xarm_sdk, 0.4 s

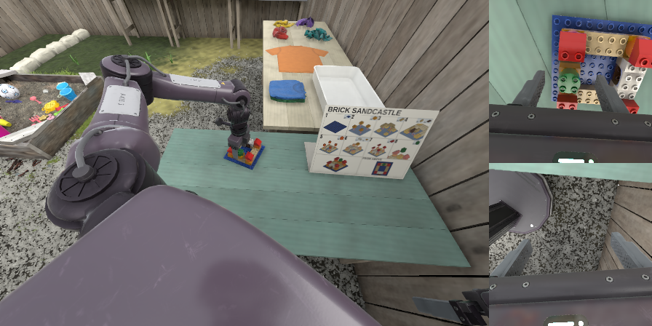R 316 -266 285, 0 0 -100, 70 -71 0, 110. L 466 366 69, 0 0 -100, 97 22 0, 70. Base. Head 39 55. Camera 110 46 661, 44 36 -82, 63 -78 0
right.set_servo_cartesian([315.7, -266.5, 285.4, -180.0, -0.1, 44.7])
right.set_gripper_position(850)
left.set_servo_cartesian([466.1, 366.1, 68.9, -179.9, 0.0, 103.0])
left.set_gripper_position(537)
base.move(0.0, 0.0, 0.0)
head.move(39.2, 55.4)

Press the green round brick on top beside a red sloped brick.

right.set_servo_cartesian([315.6, -266.4, 285.4, -180.0, -0.1, 44.8])
left.set_servo_cartesian([479.1, 424.3, 136.1, -179.9, 0.0, 103.1])
base.move(0.1, -0.1, 0.0)
head.move(39.1, 55.4)
